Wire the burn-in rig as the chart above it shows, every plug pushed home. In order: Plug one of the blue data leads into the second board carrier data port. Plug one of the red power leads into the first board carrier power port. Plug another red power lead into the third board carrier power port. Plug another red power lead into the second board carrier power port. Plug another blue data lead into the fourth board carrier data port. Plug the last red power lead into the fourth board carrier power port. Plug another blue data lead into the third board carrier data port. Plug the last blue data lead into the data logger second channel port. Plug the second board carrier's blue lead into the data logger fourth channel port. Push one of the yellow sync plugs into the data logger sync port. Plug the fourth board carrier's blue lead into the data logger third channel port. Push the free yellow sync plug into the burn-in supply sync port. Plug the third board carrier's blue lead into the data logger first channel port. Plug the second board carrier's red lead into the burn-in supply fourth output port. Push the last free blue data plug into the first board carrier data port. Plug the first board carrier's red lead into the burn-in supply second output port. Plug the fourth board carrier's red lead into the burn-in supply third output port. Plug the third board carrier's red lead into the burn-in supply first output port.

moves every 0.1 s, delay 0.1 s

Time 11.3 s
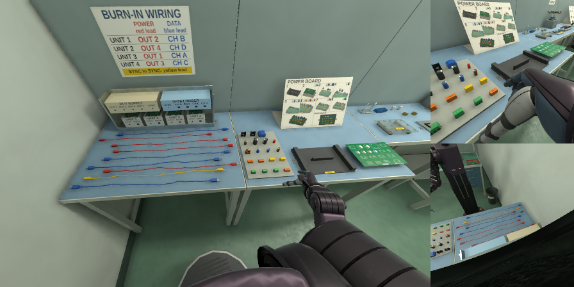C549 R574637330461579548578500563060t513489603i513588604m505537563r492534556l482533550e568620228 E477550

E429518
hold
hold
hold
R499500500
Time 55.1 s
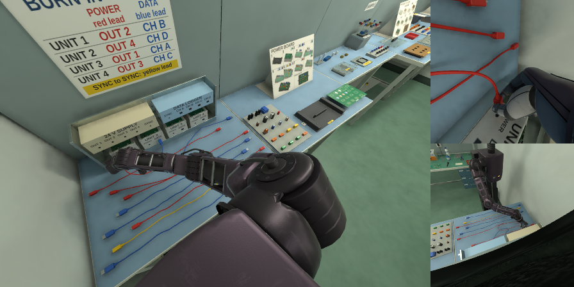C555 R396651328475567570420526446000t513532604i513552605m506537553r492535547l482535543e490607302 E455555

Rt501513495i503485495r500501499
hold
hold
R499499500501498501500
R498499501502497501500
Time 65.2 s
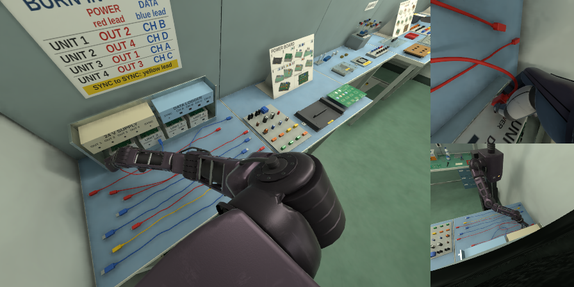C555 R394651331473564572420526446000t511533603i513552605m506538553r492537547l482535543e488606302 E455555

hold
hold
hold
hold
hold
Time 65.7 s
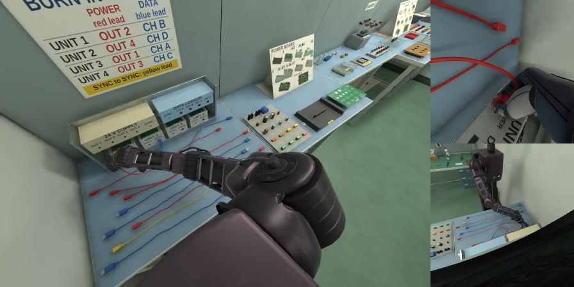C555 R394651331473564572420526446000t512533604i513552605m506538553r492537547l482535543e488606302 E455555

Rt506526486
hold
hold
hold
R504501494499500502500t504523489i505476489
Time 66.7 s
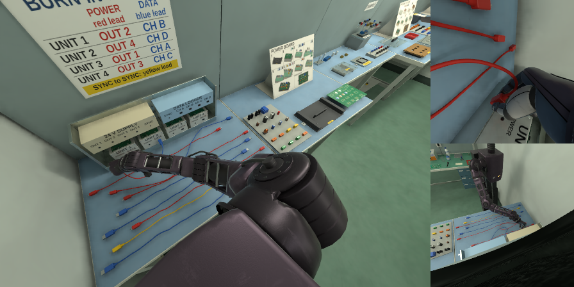C555 R398655327465566566418512445000t515533604i516553605m506538553r492537547l482535543e495611301 E455555

R504518497496500506500i502485494
R503514497498500503500t502515494
R502510497
R501506497
R501502498t502514495i502485495
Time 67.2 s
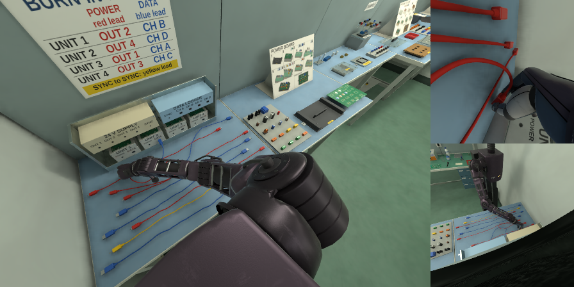C555 R400663326459567562417500445000t514533604i513553605m506538553r492537547l482535543e498614300 E455555

R500498499501500497500t503513495
R500492499502500495500
R499486499503500494500
R497481501504500491500
R495479504505500489500
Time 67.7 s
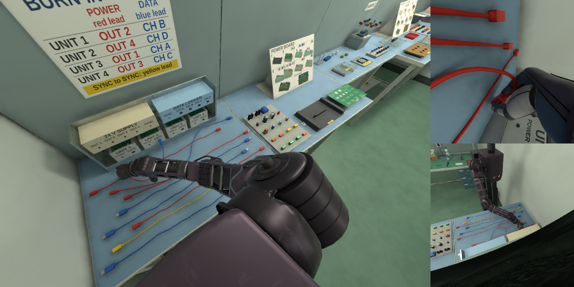C555 R400660325463567564417506445000t515532604i513553605m506538553r492537547l482535543e498614299 E455555

R494483505505500490500
R494488505504500492500
R496492504503500494500
R498494502502501496500
hold
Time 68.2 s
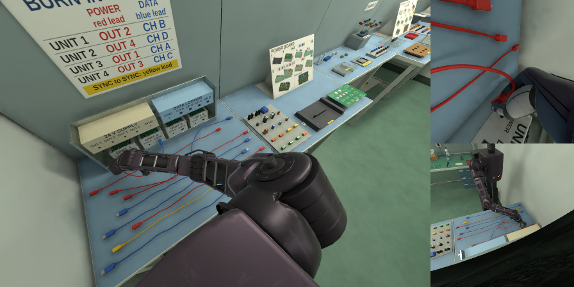C555 R398652328474567569419525446000t515532604i513553605m506538553r492537547l482535543e491608302 E455555

R499498499501500499500
hold
hold
hold
R501502498499500502500
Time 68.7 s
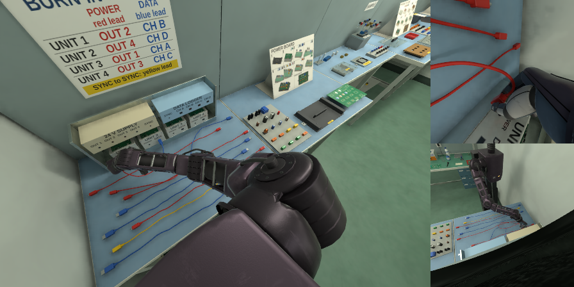C555 R398652329475567570420526447000t515532604i513553605m506538553r492537547l482535543e491608302 E455555

R502505497497500505500
R504509496496500509500
R505512495495500511500
R504513495495500511500
R503513496496500509500
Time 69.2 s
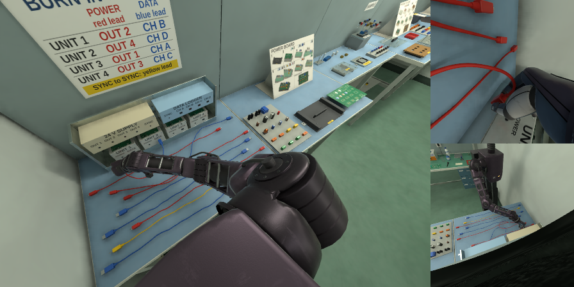C555 R399657327465567565417510445000t515532604i513553605m506538553r492537547l482535543e496612301 E455555

R501512498497500507500
R500510499498499505500
R501508499498499503500
R501505499499500502500t500514495
R500502499
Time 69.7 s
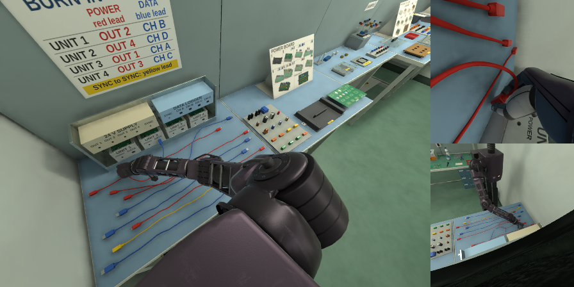C555 R399662326459567562417500445000t515532604i513553605m506538553r492537547l482535543e498613300 E455555

hold
hold
Rt500507498i501493498
Rt501500500i500499500
Rt500498500i500502500
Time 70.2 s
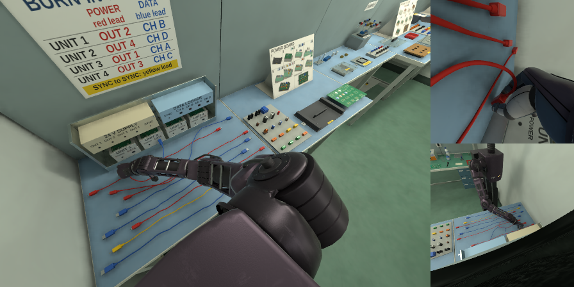C555 R399662326459567562417500445001t514532605i513553605m506538553r492537547l482535543e498613300 E455555

Rt500496500i500504500
Rt500496500i500505500
hold
Ri500502500
hold
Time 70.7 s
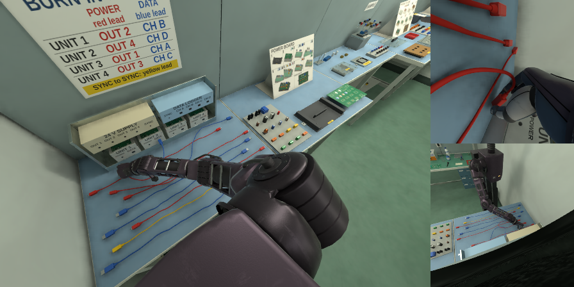C555 R399662326459567562417500445008t514527605i513559605m506538553r492537547l482535543e498613300 E455555

R500500499t500496500i500498500m500499503r500499502l500500501
Rt499495500i500497500m500499506l500499503
R500501498i500498500m499499507r500498505l500498506
R501502496
R502504495m500500502r500499504
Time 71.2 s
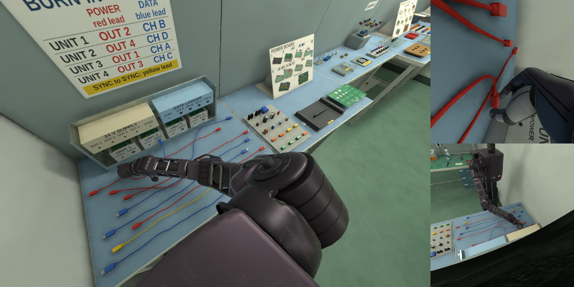C555 R399662326459567562417500445011t513523605i513557605m505536559r492535550l482533547e498613300 E455555

R503504495
R502503496m500500501r500500502
Rm500500502
Rl501500501
Rr500500501
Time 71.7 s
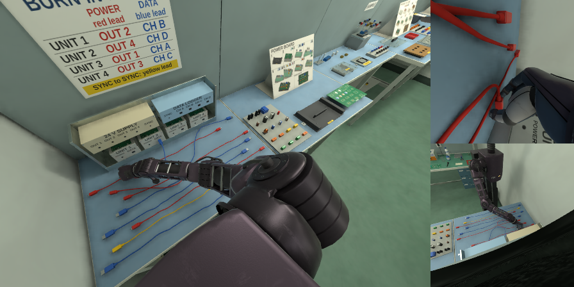C555 R400664325459567562417500445012t513522605i513557605m506536561r492534554l482533549e499614299 E455555

hold
R499499500
R497499501
R496500501
R495500501
R496500500m500501501
hold
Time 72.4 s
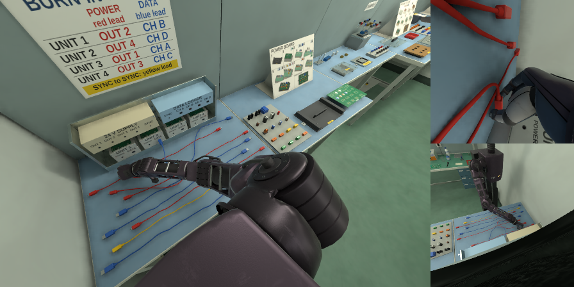C555 R399664326459567562417500445012t513522605i513557605m506536561r492534555l482533550e497613299 E455555

hold
R500499499
hold
Rt500505500i500495500r500499501
hold
Rt500505500i500495500
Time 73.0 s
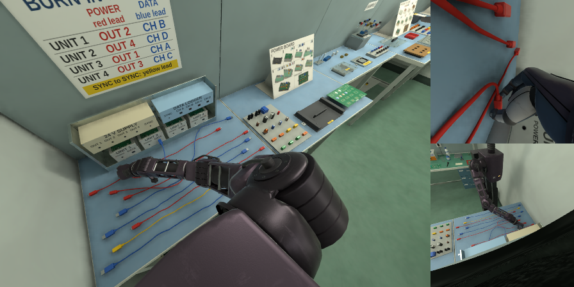C555 R398664326459567562417500445009t513524605i513555605m506537562r492534555l482533550e497613299 E455555

Rt500505500i501495500
Rt500505500i501495500
Rt500503500
Rt500505498i500494498r500500499
Rt501511496i502489496m500500497r500500498l500500498
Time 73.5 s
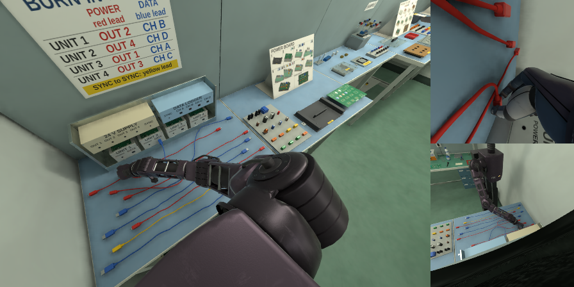C555 R398664326459567562417500445003t513528605i513551606m506537562r492533556l482533550e497613299 E455555

Rt501516494i502485494r500500497
hold
R500498499t501516494i502485494m500500497r500500497l501500498
R500496499501500499500i503485494
R499493499501500497500m500500497r500500498l501501498
R499489498502500495500t502515495m500500497r500500498l500500498
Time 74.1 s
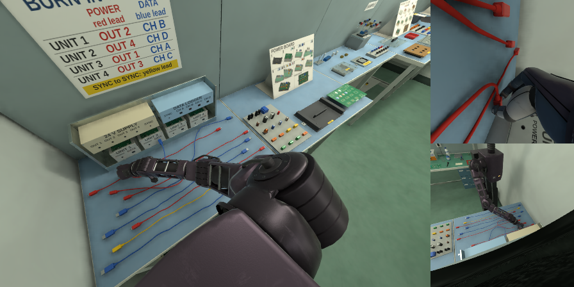C555 R398663326459567562417501445001t513529604i513549605m506537558r492533552l483533547e497613299 E455555

R499484500504500492500
R498481502505500490500m500500498r500500498l500500498e492496501
R498481504505500489500m500500498r500501498
R498485504504501491500
R498488504504501493500
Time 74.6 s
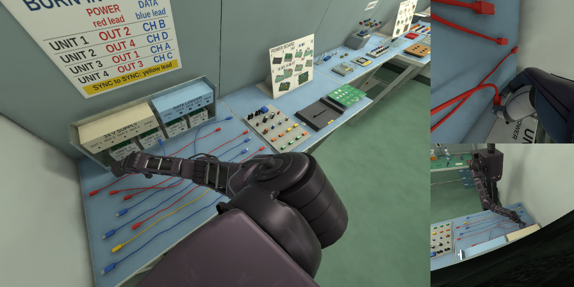C555 R398655327469568567418517445002t513529604i514549605m506537555r492533549l482533544e494611300 E455555

R499493502503500495500
R500495501502500497500t503516494m500501499r499501499l500501500
hold
hold
hold
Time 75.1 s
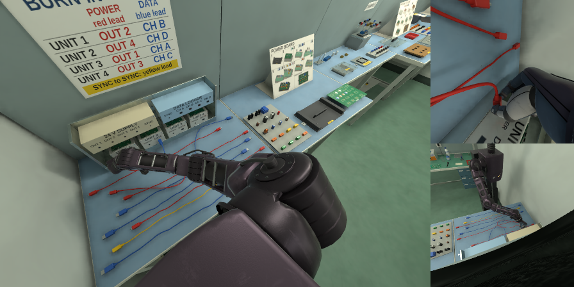C555 R398652329475567570419526447002t513529604i514549606m506538553r491535548l482534544e491609301 E455555

R498500500501498501500t502515495r500501499l500501499
R496499502502497502500
R497499503502498501500
R498499502
R498499501
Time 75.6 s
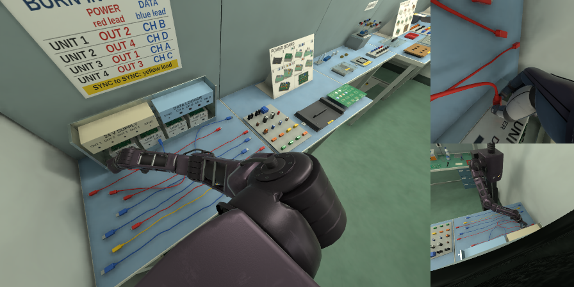C555 R397652330472565571421526445002t513529604i514549605m506538553r491536547l482535543e491608302 E455555

R498499501
R498500501
R498500501
R499500502501501501500
R499500502501502501500
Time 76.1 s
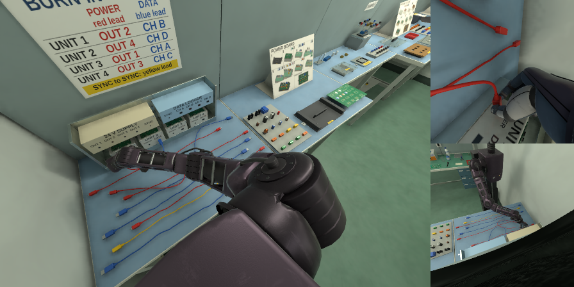C555 R396652331472565571421526445002t514529604i515549605m506538553r492536547l482535543e489607302 E455555

R499500502
hold
hold
hold
R500499502t503523490i503478490
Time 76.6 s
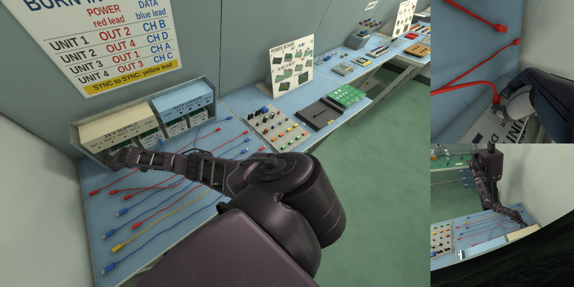C555 R395652332473564571419526446002t514529604i515549605m506538553r492536547l482535543e489607302 E455555

R500498504t504528486i504473486
R499498506t504529486i505473485
R498499508
R498500509
R498500511
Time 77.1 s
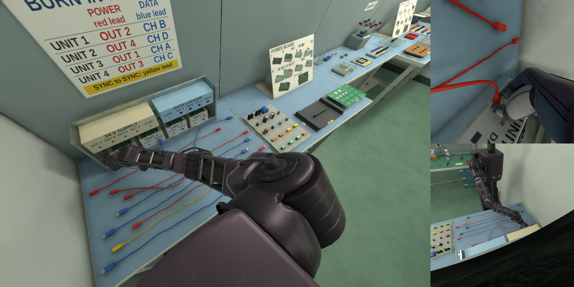C555 R395651333473565571420525446001t516530604i513549605m506538553r492536547l482535543e488606303 E455555

R497500512
R497500513
R499500511t500527487
R500500510
R501500507
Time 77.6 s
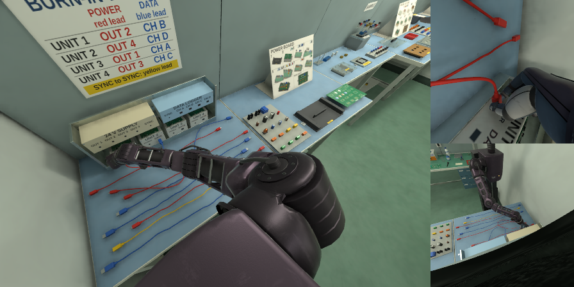C555 R394651335473565571420525446000t518531604i513550605m506538553r492536547l482535543e487605304 E455555

R502500503t498526487i506472485
R502500500
R501501497
R501500496
hold
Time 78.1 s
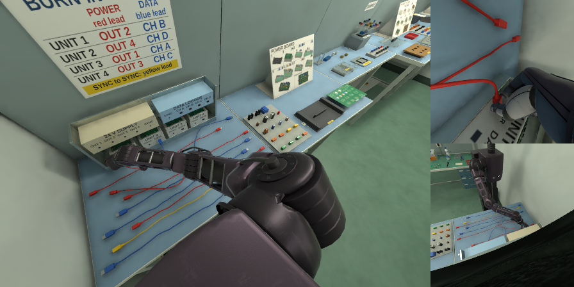C555 R395651333473564572419525446001t515531604i513550605m506538553r492536547l482535543e488606302 E455555

hold
Rt499521491i504478490
Rt499507498i501492498
Rt500499500i500501500
Rt500497500i499503500
